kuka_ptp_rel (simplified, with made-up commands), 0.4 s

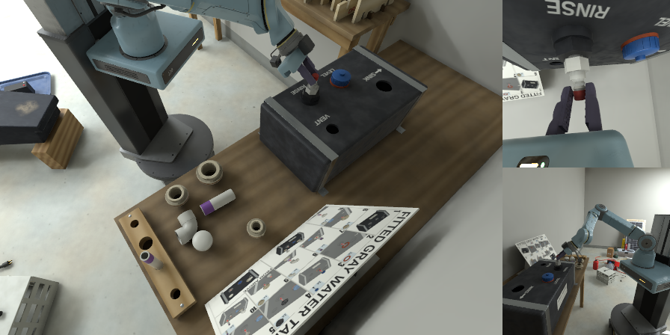R joints 49 61 71 114 68 -61 -69, 670 -54 246, 77 -11 -63, 11 99 -4, 20. Torso joints 526. Camera 732 -649 729, -20 47 -86, 93 37 -1

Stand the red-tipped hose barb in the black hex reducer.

GRIP(44.9)
